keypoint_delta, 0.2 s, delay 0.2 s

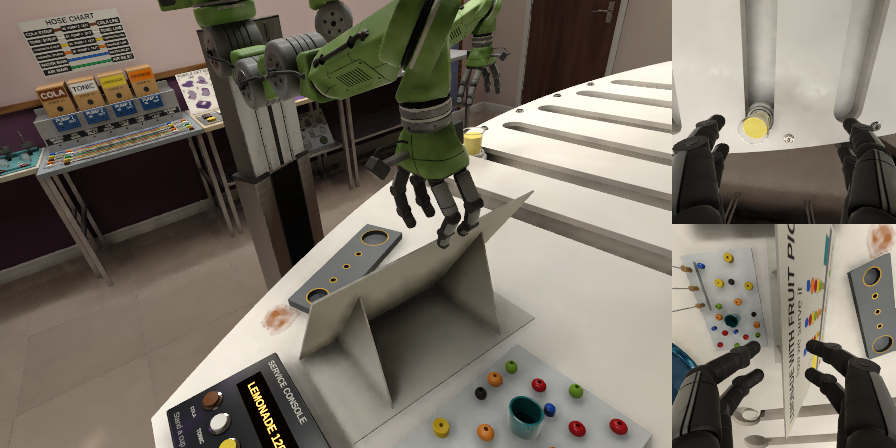R 101 303 461, 8 100 4, -50 0 86, 50, tips 18 -33 147, 18 33 147, -18 33 147, -18 -33 147. L 420 364 1277, 0 100 0, -79 0 -61, 126, tips 18 74 147, 18 -74 147, -18 -74 147, -18 74 147. Base. Camera 595, -7 52 85, 99 14 0

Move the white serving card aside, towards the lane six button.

R499507501497500506502500496t500505500i500495500m500495500r500505500 L500500500 B500500500
